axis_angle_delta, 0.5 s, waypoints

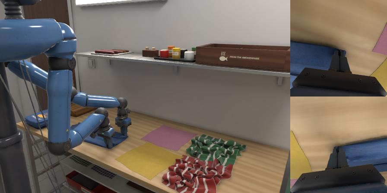R 366 -188 21, 21 0 -98, -3 100 0, 7. L 525 -181 20, 5 0 -100, 3 -100 0, 6. Base. Camera -579 -1052 724, 80 51 -30, 53 -85 -2

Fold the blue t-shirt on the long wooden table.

right position: -0.1 1.1 4.6; rotation: -0.09 -1.00 -0.01 3.9; gripper: 0.7
left position: -0.2 1.2 4.7; rotation: -0.59 -0.81 0.00 3.7; gripper: 0.1
base: 0.0 0.0 0.0
